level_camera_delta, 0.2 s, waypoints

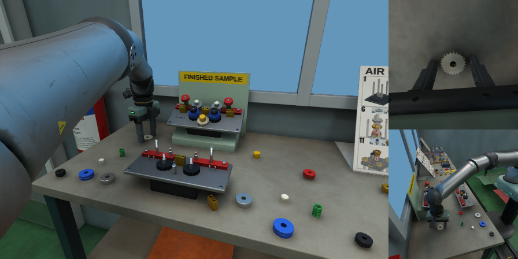R -176 329 718, 0 100 0, 51 0 86, 54. Base. Camera 345, 0 39 92, 100 1 0

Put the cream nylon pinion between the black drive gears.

R500499500500500500481 B500500500
